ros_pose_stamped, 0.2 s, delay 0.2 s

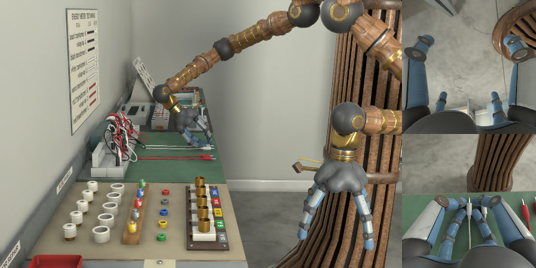R 462 -271 26, -68 1 -73, 53 70 -48, 25, tips 0 -22 179, 24 0 180, 1 22 179, -23 -1 179. L 158 597 51, 0 0 -100, 45 -89 0, 195, tips 0 110 179, 110 0 179, 0 -110 179, -110 0 179. Base. Camera 550 1700 576, -3 -97 -25, -100 3 3
right_pose: {position: {x: 0.4623, y: -0.2710, z: 0.0262}, orientation: {x: -0.364, y: -0.856, z: 0.139, w: 0.339}}
right_gripper: {position: 0.0246}
right_thumb: {thumb_x: 0.0000, thumb_y: -0.0218, thumb_z: 0.1792}
right_index: {index_x: 0.0236, index_y: 0.0001, index_z: 0.1797}
right_middle: {middle_x: 0.0012, middle_y: 0.0224, middle_z: 0.1789}
right_ring: {ring_x: -0.0227, ring_y: -0.0013, ring_z: 0.1789}
left_pose: {position: {x: 0.1576, y: 0.5975, z: 0.0511}, orientation: {x: 0.973, y: 0.231, z: 0.001, w: 0.001}}
left_gripper: {position: 0.1954}
left_thumb: {thumb_x: 0.0000, thumb_y: 0.1098, thumb_z: 0.1788}
left_index: {index_x: 0.1098, index_y: 0.0000, index_z: 0.1788}
left_middle: {middle_x: 0.0000, middle_y: -0.1098, middle_z: 0.1788}
left_ring: {ring_x: -0.1098, ring_y: 0.0000, ring_z: 0.1788}
base: {forward: 0.0000, left: 0.0000, turn_left: 0.000}

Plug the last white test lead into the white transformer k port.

right_pose: {position: {x: 0.4617, y: -0.2690, z: 0.0215}, orientation: {x: -0.364, y: -0.857, z: 0.139, w: 0.338}}
right_gripper: {position: 0.0100}
right_thumb: {thumb_x: 0.0000, thumb_y: -0.0125, thumb_z: 0.1792}
right_index: {index_x: 0.0143, index_y: 0.0001, index_z: 0.1791}
right_middle: {middle_x: 0.0004, middle_y: 0.0175, middle_z: 0.1788}
right_ring: {ring_x: -0.0183, ring_y: 0.0000, ring_z: 0.1790}
left_pose: {position: {x: 0.1577, y: 0.5973, z: 0.0511}, orientation: {x: 0.973, y: 0.231, z: 0.001, w: 0.001}}
